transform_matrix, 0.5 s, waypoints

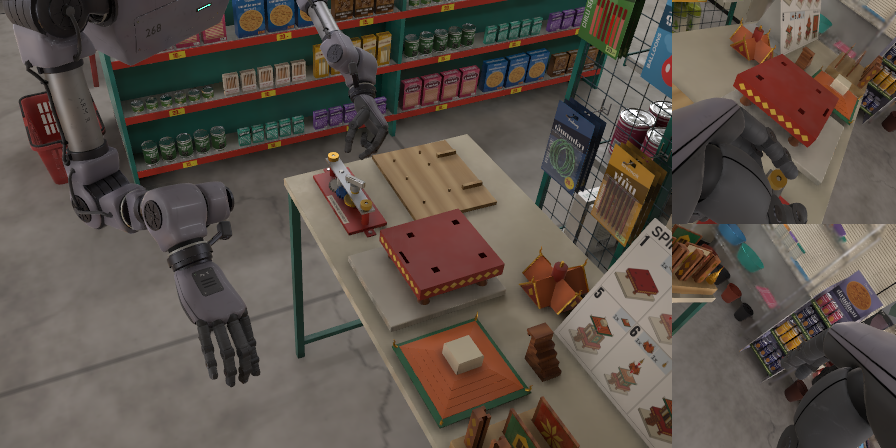R 516 -362 268, 18 -28 -94, 96 -16 23, 96, tips 15 -12 123, 26 105 124, 5 106 125, -16 106 122, -40 102 103. L 294 274 170, 4 -86 -51, -94 -20 26, 11, tips 15 -28 125, 22 -64 126, 5 -44 74, -11 -40 66, -27 -38 60. Base. Camera 1000 -742 1065, -44 59 -67, 79 61 1
right matrix: 0.210 0.961 0.180 0.516 0.948 -0.155 -0.278 -0.362 -0.239 0.229 -0.944 0.268; gripper: 0.096; thumb: 0.015 -0.012 0.123; index: 0.026 0.105 0.124; middle: 0.005 0.106 0.125; ring: -0.016 0.106 0.122; little: -0.040 0.102 0.103
left matrix: 0.327 -0.944 0.040 0.294 -0.469 -0.199 -0.861 0.274 0.821 0.263 -0.508 0.170; gripper: 0.011; thumb: 0.015 -0.028 0.125; index: 0.022 -0.064 0.126; middle: 0.005 -0.044 0.074; ring: -0.011 -0.040 0.066; little: -0.027 -0.038 0.060
base: 0.000 0.000 0.000

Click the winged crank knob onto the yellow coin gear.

done
